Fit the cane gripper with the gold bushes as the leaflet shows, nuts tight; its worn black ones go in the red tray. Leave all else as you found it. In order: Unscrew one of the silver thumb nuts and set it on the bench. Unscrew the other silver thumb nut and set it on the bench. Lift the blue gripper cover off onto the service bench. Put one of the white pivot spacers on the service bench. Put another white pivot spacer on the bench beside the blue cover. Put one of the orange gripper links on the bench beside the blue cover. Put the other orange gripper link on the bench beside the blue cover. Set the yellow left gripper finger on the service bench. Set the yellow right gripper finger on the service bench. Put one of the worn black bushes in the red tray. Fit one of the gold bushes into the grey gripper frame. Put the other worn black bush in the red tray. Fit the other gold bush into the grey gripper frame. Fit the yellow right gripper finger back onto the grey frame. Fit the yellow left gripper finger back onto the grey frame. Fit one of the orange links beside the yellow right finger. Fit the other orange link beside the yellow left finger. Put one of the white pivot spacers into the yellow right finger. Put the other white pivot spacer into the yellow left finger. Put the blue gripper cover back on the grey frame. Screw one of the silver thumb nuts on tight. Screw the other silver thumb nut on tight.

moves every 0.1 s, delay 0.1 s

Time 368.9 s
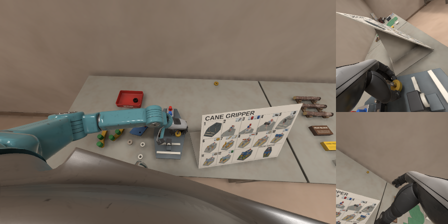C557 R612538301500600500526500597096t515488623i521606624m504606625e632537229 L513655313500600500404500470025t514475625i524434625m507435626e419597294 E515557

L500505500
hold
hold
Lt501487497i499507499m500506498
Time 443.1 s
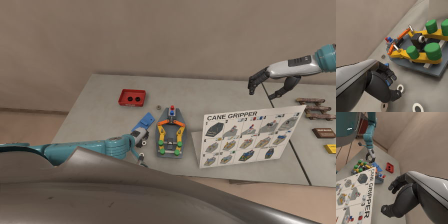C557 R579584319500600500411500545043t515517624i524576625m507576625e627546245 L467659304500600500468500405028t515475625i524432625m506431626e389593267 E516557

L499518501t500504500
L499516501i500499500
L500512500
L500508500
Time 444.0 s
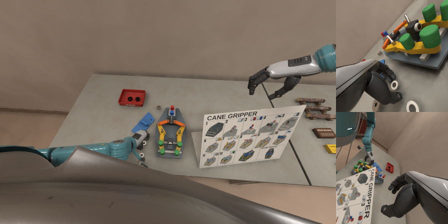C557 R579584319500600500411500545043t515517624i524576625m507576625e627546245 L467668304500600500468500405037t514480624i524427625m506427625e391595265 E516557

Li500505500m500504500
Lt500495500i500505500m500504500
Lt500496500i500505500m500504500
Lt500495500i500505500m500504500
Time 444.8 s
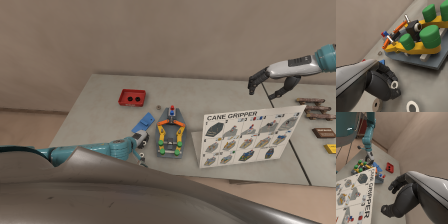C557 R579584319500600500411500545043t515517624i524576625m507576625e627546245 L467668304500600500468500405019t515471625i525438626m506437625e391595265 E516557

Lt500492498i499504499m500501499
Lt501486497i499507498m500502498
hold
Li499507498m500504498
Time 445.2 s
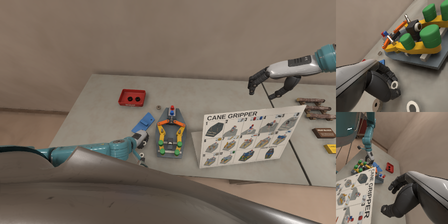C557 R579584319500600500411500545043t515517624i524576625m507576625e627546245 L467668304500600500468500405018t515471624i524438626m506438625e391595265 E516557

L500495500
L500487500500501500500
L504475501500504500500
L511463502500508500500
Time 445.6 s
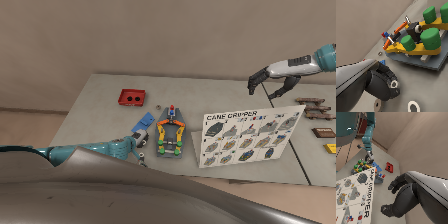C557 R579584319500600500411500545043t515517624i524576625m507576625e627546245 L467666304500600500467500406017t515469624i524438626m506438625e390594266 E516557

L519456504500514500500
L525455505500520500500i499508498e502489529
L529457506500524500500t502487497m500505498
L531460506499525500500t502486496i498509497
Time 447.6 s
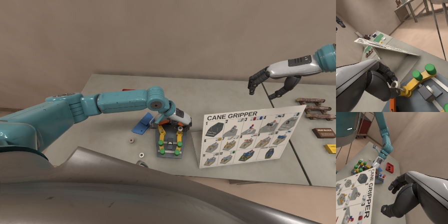C557 R579584319500600500411500545043t515517624i524576625m507576625e627546245 L514640313500600500400500507016t515469624i524438626m507439625e420587306 E516557

L500503500
L500506500
L500508500
L500509500
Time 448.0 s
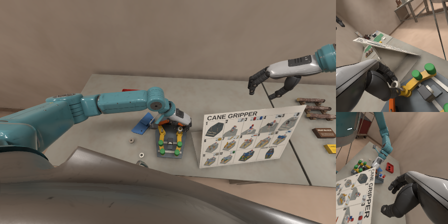C557 R579584319500600500411500545043t515517624i524576625m507576625e627546245 L514641313500600500400500507016t516469625i524438626m507439625e420588305 E516557

L500512500
L500515500
L500515500
L499513500
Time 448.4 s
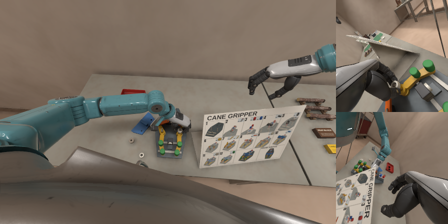C557 R579584319500600500411500545043t515517624i524576625m507576625e627546245 L514646313500600500400500507016t516469625i524438626m507439625e421589304 E516557

L500509500
L500507499
L500504499
Lt502488496m499504498
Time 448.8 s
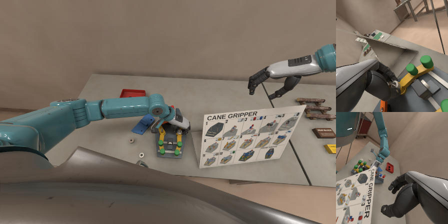C557 R579584318500600500411500545043t515517624i524576625m507576625e627546245 L514650313500600500400500507016t516469625i524438626m507439625e421591303 E516557

Lt502489497i499508498
hold
Lt502490498m500503499
Lt501495499i499504499m500502500
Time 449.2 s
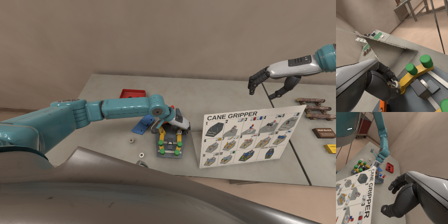C557 R579584319500600500411500545043t515517624i524576625m507576625e627546245 L514651313500600500400500507016t516469624i524438626m506439625e421591303 E516557

Lt500499500i499500500m501500500
Lt500501500i500499500m500499500
L500500500500499500500t500501500i500498500m500498500
L500495500t501502500i500498500m500498500
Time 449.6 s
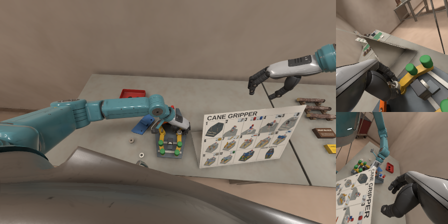C557 R579584319500600500411500545043t515517624i524576625m507576625e627546245 L514651313500600500400500507018t515471625i524437626m506438625e421591303 E516557

L500487500500500500500t501503500i500497500m500497500
L498477500500501500500t500507499i500493499m500492499
L496470498500502500500t500505500m500494500
L488472494500503500500
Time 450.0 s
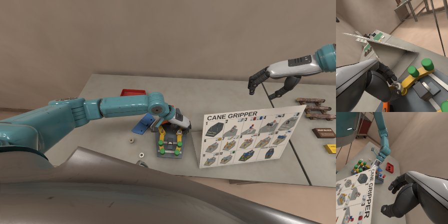C557 R579584319500600500411500545043t515517624i524576625m507576625e627546245 L514646313500600500400500507027t516475625i524433626m506433625e420589304 E516557

L476483488500505500500t500501500m500499501
L464494483500507500500
L455503478500509500500e460484488
L451508475500510500500
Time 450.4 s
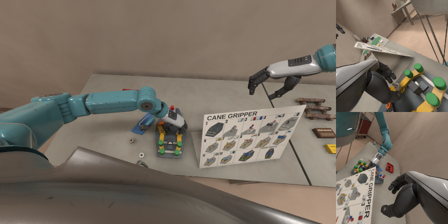C557 R579584319500600500411500545043t515517624i524576625m507576625e627546245 L505638308500600500401500514034t515478625i524429625m506429626e411585303 E516557

L449509474499511500500
L451514475499511500500
L454522477499510501500
L460529480500508501500
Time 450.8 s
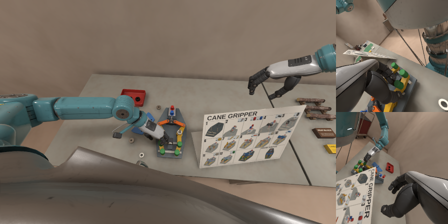C557 R579584319500600500411500545043t515517624i524576625m507576625e627546245 L484642298501600500404500529034t515478624i524428625m506429626e393577295 E516557

L467534483500507500500
L475531487500505500500
L483523492500504500500
L490515495
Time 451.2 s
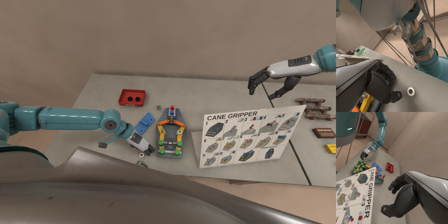C557 R579584319500600500411500545043t515517624i524576625m507576625e627546245 L469655291500600500408500538034t515478624i524428625m506429626e386574289 E516557

L494509497500501501500
L496505498
hold
hold
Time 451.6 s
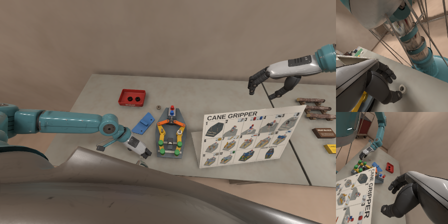C557 R579584319500600500411500545043t515517624i524576625m507576625e627546245 L466659289500600500409500541034t515478624i524428625m506429626e386575287 E516557

hold
L498507499t500501500i500499500m500498500
L497515499
L498518498
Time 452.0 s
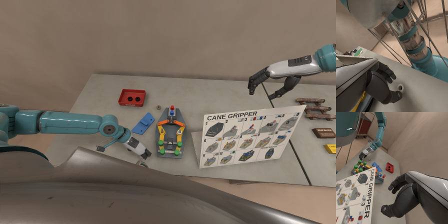C557 R579584319500600500411500545043t515517624i524576625m507576625e627546245 L465661289500600500409499541035t515478624i524428625m506428626e386575287 E516557

L499516499
L499513500
L500508500
L500504500
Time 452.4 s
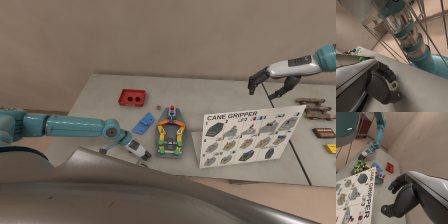C557 R579584319500600500411500545043t515517624i524576625m507576625e627546245 L465667288500600500409500541036t515479624i524428625m506427626e387579287 E516557

hold
L500500500
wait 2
Lt500495500i500504500m500506500
hold
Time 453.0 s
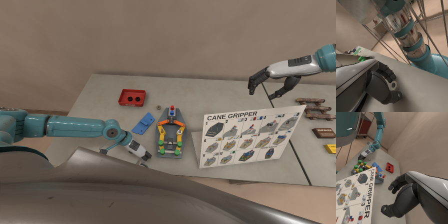C557 R579584319500600500411500545043t515517624i524576625m507576625e627546245 L465668288500600500409500541036t515479624i524428625m506427626e388579287 E516557

Lt500495500i500504500m500506500
Lt500496500i500504500m500506500
Lt500496500i500504500m500506500
Lt500496500i500504500m500506500
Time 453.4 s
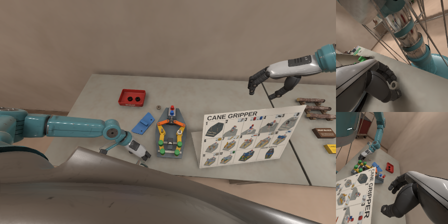C557 R579584319500600500411500545043t515517624i524576625m507576625e627546245 L465668288500600500409500541025t516473624i524432625m506434626e388579287 E516557

Lt499500500i500504500m500501499
Li500504500
Li500504500
Li500505500
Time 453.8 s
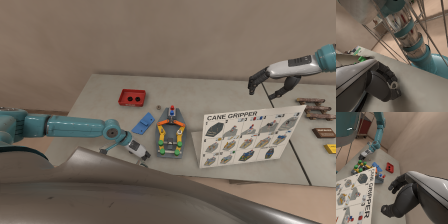C557 R579584319500600500411500545043t515517624i524576625m507576625e627546245 L465668288500600500409500541020t515472625i524437625m506437625e388579287 E516557

Lt500498500i500501500
Lt501492498i499501499m500502499
Lt501487496i499503498m500504498
Lt502484496i499506498m500506498
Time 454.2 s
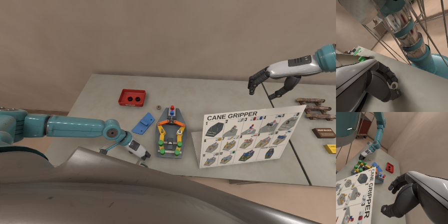C557 R579584319500600500411500545043t515517624i524576625m507576625e627546245 L465668288500600500409500541019t515472625i524439625m506437625e388579287 E516557

L500495500t501487497i499507498m500507498
L500485500t501488497i499508498
L504473505500497500500
L511462511499492500500
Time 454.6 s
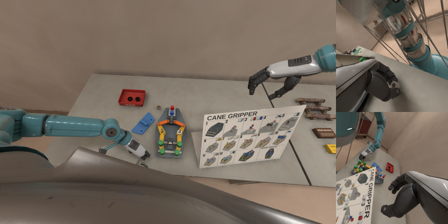C557 R579584319500600500411500545043t515517624i524576625m507576625e627546245 L465667288500600500409499541016t516469624i524439625m506437625e387578287 E516557

L518456517499487500500
L524455523500483500500
L528458527500480499500
L531462530500477499500
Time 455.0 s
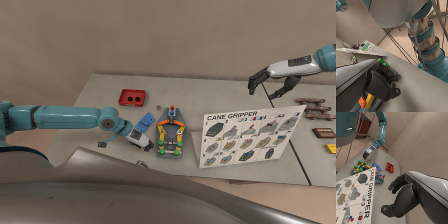C557 R579584319500600500411500545043t515517624i524576625m507576625e627546245 L472648295499600500403499524016t516470624i524440625m506438625e385573289 E516557

L532473531500476500500
L532489531500476500500
L528501527500479500500
L520507520500484500500e518516506
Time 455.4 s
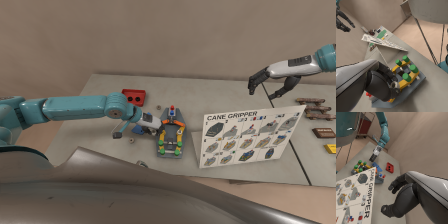C557 R579584319500600500411500545043t515517624i524576625m507576625e627546245 L483637306500600500400500495016t516470624i524440625m506438625e392577293 E516557

L512508513500490500500
L508506508500494500500
L504504504
L502502501501499500500
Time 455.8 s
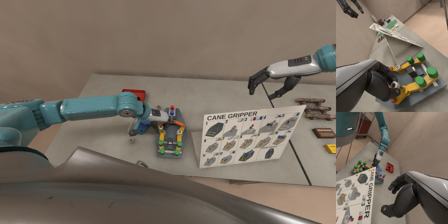C557 R579584319500600500411500545043t515517624i524576625m507576625e627546245 L492639314500600499403499474016t516470624i524440625m506438625e398583295 E516557

L500501500
hold
hold
L500503499
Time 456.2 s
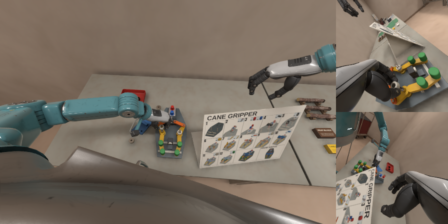C557 R579584319500600500411500545043t515517624i524576625m507576625e627546245 L492640315500600500404500473016t516470624i524440625m506438625e398583295 E516557

L501506498
L501508499
L500508500
L500512500
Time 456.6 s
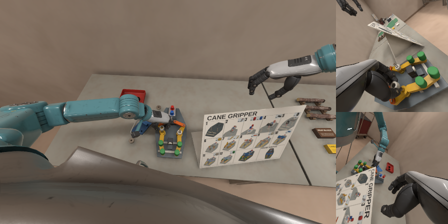C557 R579584319500600500411500545043t515517624i524576625m507576625e627546245 L492642314500600500404500473016t516470624i524440625m506438625e399584295 E516557

L500516499
L500516499
L500513500
L500510500
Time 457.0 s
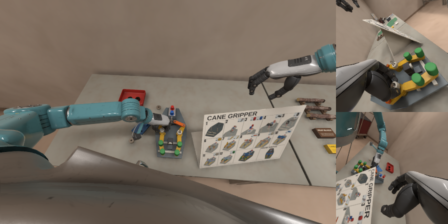C557 R579584319500600500411500545043t515517624i524576625m507576625e627546245 L492647314500600500404500473016t516470624i524440625m506438625e400586294 E516557

L500508500
hold
L500501500
hold
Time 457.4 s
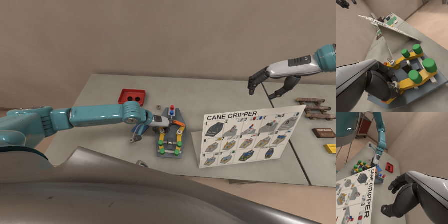C557 R579584319500600500411500545043t515517624i524576625m507576625e627546245 L492651314500600500404500473016t516470624i524440625m506438625e400587293 E516557

hold
L500500500500499500500t500494498i499503499m500504498
Lt500501500i500501500m500501500
Li500499500m500499500
L500498500t500501500i500498500m500498500
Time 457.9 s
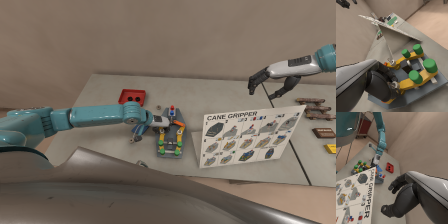C557 R579584319500600500411500545043t515517624i524576625m507576625e627546245 L492651314500600500404500472017t515471624i524439625m506437625e400588293 E516557

L500489500t500501500i500497500m500497500
L499479501t500502500i500497500m500497500
L496472503500498500500t500507500i500491500m500493500
L492472505500495500500t500505500
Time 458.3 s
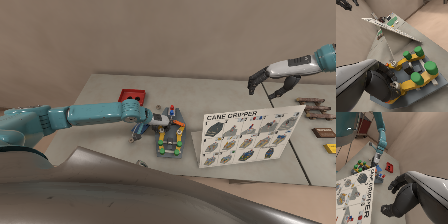C557 R579584319500600500411500545043t515517624i524576625m507576625e627546245 L492648314500600500404500472021t515472624i524437625m506435625e399586293 E516557

L483485512500488500500m500496500
L472501520500481500500t500501500
L465516525499475500500i499500500
L462524527500473500500
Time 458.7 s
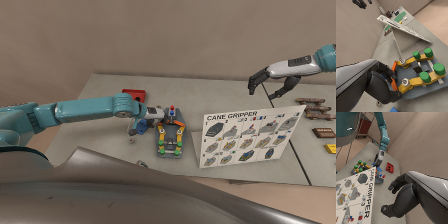C557 R579584319500600500411500545043t515517624i524576625m507576625e627546245 L485640319500600500410500457034t515477624i524429625m506429625e393582292 E516557

L463529526500474500500
L466530524501476500500
L474524519501481500500
L482517513500487500500
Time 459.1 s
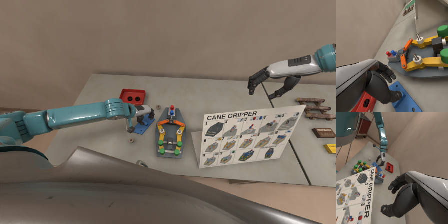C557 R579584319500600500411500545043t515517624i524576625m507576625e627546245 L471650329500600499429500429034t515478624i523429625m506429625e389583284 E516557

L489511508500492500500
L494507504501495500500
L497503501
hold
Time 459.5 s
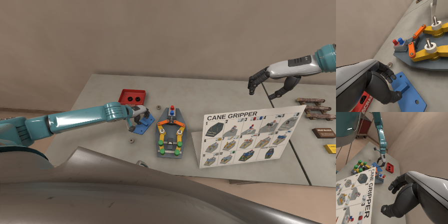C557 R579584319500600500411500545043t515517624i524576625m507576625e627546245 L464657334501600500443500418034t515478624i523429625m506429625e389585282 E516557

hold
hold
L501507500m500501500e503501503
L501515500
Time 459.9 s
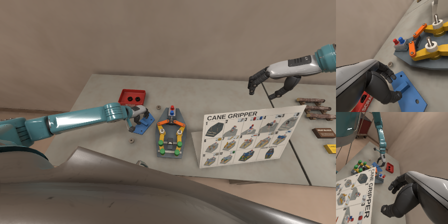C557 R579584319500600500411500545043t515517624i524576625m507576625e627546245 L464657334501600500444500417034t515478624i523429625m506429625e389585281 E516557

L501518501
L500516500
L500512500
L500508500
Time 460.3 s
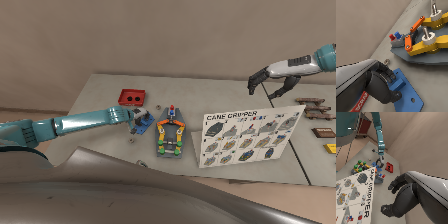C557 R579584319500600500411500545043t515517624i524576625m507576625e627546245 L464664334501600500444500417033t515478624i523429625m506429625e391588281 E516557

L500504500500500501500
hold
hold
Lt500497500i500503500m500503500
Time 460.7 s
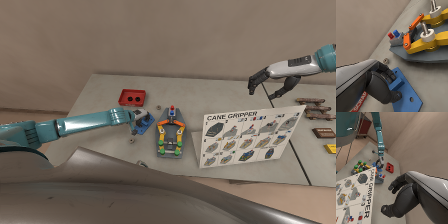C557 R579584319500600500411500545043t515517624i524576625m507576625e627546245 L464666334500600500444500417033t515478624i523429625m506429625e392589281 E516557

Lt500495500i500505500m500505500
Lt500495500i500505500m500505500
Lt500495500i500505500m500505500
Lt500496500i500505500m500505500
Lt500496500i500505500m500505500
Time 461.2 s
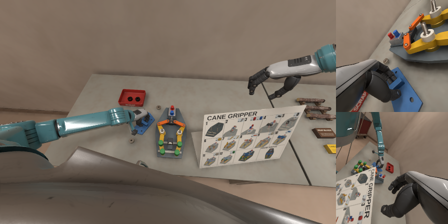C557 R579584319500600500411500545043t515517624i524576625m507576625e627546245 L464666334500600500444500417023t515472624i523434625m506435625e392589281 E516557

Lt500496500i500505500m500505500
Lt500496500i500505500m500505500
Lt500495500i500506500m500500499
Lt500493498i500503499m500503498
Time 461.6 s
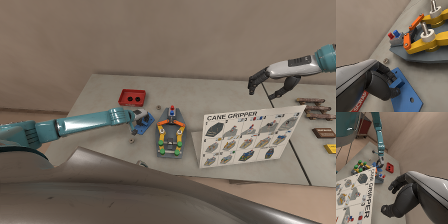C557 R579584319500600500411500545043t515517624i524576625m507576625e627546245 L464666335500600500444500417014t515469625i524439626m506440626e392589281 E516557

Lt501486495i499506497m500507497
Lt502481493i498509496m499510496
L500499500
L500490500t502481493i498510496m499510496
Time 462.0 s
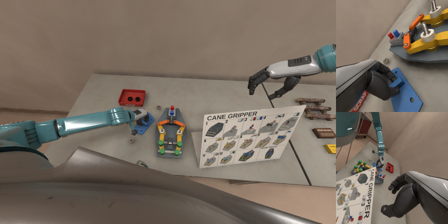C557 R579584319500600500411500545043t515517624i524576625m507576625e627546245 L464666334500600500444500417011t516467624i524441625m507441625e392589281 E516557

L500480500
L500470501
L501464500500501500500
L503455500500502500500
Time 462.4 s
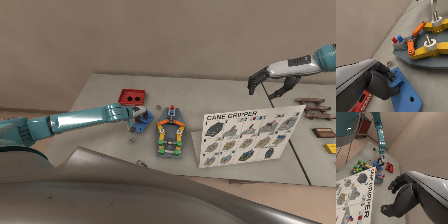C557 R579584319500600500411500545043t515517624i524576625m507576625e627546245 L464659334500600500444500417011t516466624i524441625m506441625e390586282 E516557

L507450497500505500500
L516455494500512500500
L526465490499520500500
L536477486499528500500
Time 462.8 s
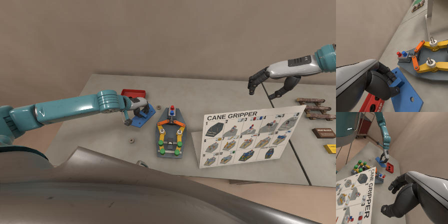C557 R579584319500600500411500545043t515517624i524576625m507576625e627546245 L469638333500600500434500425011t516466624i524441625m506441625e386578286 E516557

L544485482500533499500
L547492481500535499500
L547496481500535500500
L546499482500534500500
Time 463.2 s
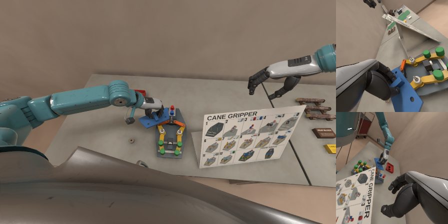C557 R579584319500600500411500545043t515517624i524576625m507576625e627546245 L484633326500600500409500458011t516466624i524441625m506441625e394579294 E516557

L542500483499532500500
L530505488500524499500
L518510493500515499500
L508511496
